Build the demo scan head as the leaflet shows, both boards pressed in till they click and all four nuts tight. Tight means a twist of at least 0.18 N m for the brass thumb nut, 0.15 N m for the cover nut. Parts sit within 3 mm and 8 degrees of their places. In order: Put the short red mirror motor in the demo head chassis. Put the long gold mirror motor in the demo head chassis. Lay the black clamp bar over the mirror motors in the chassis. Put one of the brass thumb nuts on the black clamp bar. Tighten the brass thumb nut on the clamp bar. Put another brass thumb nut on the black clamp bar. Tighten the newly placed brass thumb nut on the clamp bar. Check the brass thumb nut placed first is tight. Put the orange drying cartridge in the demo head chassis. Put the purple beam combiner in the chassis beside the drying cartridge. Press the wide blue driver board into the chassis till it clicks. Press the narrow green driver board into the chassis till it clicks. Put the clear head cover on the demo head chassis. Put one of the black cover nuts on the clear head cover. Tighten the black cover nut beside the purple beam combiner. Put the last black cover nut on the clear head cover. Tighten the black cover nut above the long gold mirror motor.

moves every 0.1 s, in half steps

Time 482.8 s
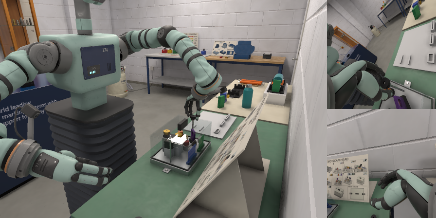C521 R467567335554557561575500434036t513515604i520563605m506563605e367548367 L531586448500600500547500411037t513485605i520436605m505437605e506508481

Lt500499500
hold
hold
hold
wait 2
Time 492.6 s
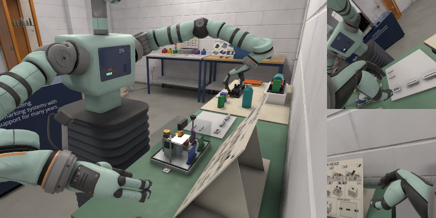C521 R487567326554557561575500434036t513515604i520563605m506563605e387549358 L581566479500600500598500479035t513485604i520437606m506437605e545500508

hold
hold
hold
R498506511491496505500t500497500i500503500m500503500
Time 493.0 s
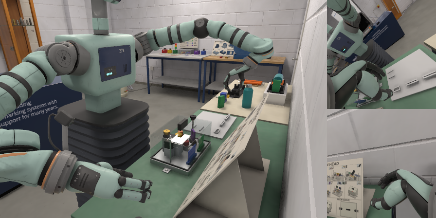C521 R487567326554557561575500434036t513515604i520563605m506563605e387549358 L581566479500600500598500479035t513485604i520437606m506437605e545500508

R498516518484492508500t500496500i500505500m500505500
R498516518484492508500i500504500m500504500
R497512516486494507500
R495512515486494507500
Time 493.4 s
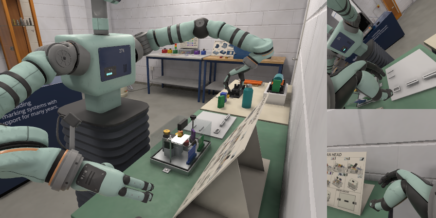C521 R487571328548566558578497438043t512512604i520567605m506567605e386548358 L581566479500600500598500479035t513485604i520437606m506437605e545500508

R496514517486492507500
R498516518486492509500
R498516518485494510500
R497514516484494508500
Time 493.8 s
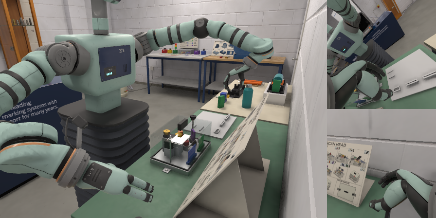C521 R486576331539576551582496443044t512511604i520567605m506567605e385547358 L581566479500600500598500479035t513485604i520437606m506437605e545500508

R496512517486492507500
R496512517488494507500
R497512514488494507500
R499512513488494507500
